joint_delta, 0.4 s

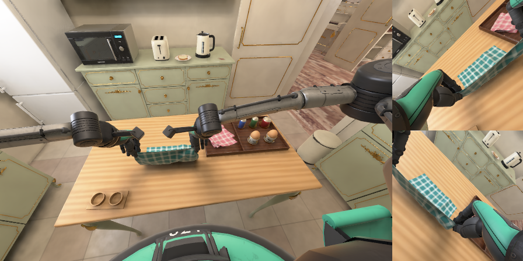R joints 95 40 -109 124 56 -71 85, 382 -53 143, -18 -2 -98, 97 13 -18, 0, tips 13 43 125, 24 48 125, 4 50 126, -12 47 122, -28 49 109. L joints 108 64 -124 130 57 -59 68, 386 176 147, -17 2 -98, -97 15 17, 0, tips 15 -45 124, 22 -53 126, 4 -49 125, -13 -47 121, -27 -49 109. Torso joints 373. Base. Head -8 46. Camera 89 -11 571, 67 -10 -74, -14 -99 0

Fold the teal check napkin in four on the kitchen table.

R484493474519482502533500t504522491i496489496m500494497l500500500 L443517514524460486517500t503480491i498515494m500505498l500499500 T498 B500500500
